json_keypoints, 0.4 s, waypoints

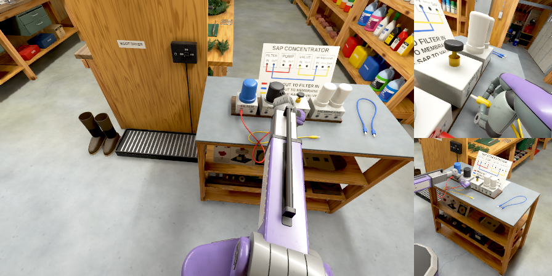R 663 -400 892, 39 -10 -92, -26 -96 0, 0, tips 17 35 104, 19 60 104, 7 33 70, -8 28 64, -17 31 57. Base. Camera 33 157 1583, 64 -11 -76, -16 -99 0
{"arm": {"points": [616.6, -387.4, 1001.6, 666.0, -389.9, 891.9, 660.8, -409.2, 891.8], "thumb": [17.1, 35.4, 103.8], "index": [18.6, 59.6, 104.4], "middle": [7.0, 32.5, 69.6], "ring": [-7.5, 28.5, 63.9], "little": [-17.1, 31.0, 56.6]}, "base": [0.0, 0.0, 0.000]}

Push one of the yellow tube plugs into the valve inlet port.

{"arm": {"points": [627.6, -390.9, 1001.9, 677.2, -393.4, 892.2, 671.8, -413.0, 892.1], "thumb": [18.4, 43.4, 99.6], "index": [20.6, 49.5, 98.4], "middle": [7.0, 32.6, 69.4], "ring": [-7.9, 28.9, 63.4], "little": [-16.6, 31.0, 57.2]}}
